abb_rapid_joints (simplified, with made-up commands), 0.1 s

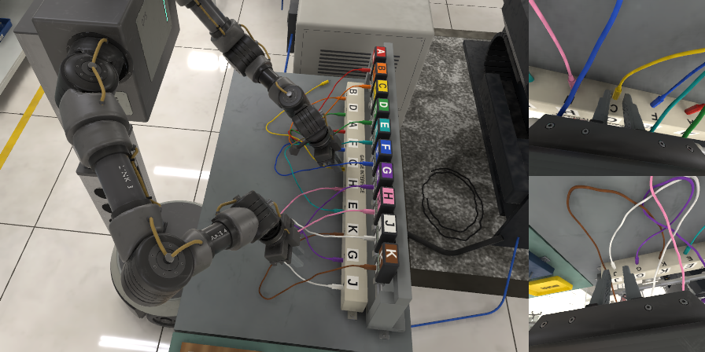R joints 63 59 -94 114 -44 -44 126, 508 -357 136, 50 0 -86, 1 100 0, 22. L joints 34 0 -52 69 -10 -71 62, 612 11 52, 50 0 -87, 0 100 0, 22. Torso joints 929. Base. Camera 473 -879 1178, -6 59 -81, 99 11 1
T_ROB_R: MoveAbsJ [63.4,59.4,-93.5,113.8,-44.4,-44.1,126.5], v10, fine, tool0;
T_ROB_R: g_MoveTo 21.7;
T_ROB_L: MoveAbsJ [33.9,0.4,-52.2,69.2,-10.4,-70.9,61.8], v10, fine, tool0;
T_ROB_L: g_MoveTo 22.1;
Set_torso [929.3];
Set_base [0.0,0.0,0.0];

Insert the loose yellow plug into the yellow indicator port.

T_ROB_R: MoveAbsJ [63.4,59.4,-93.5,113.9,-44.4,-44.1,126.5], v10, fine, tool0;
T_ROB_L: MoveAbsJ [31.1,1.7,-48.3,80.3,-14.1,-78.4,60.0], v500, fine, tool0;
Set_base [0.1,0.0,0.0];
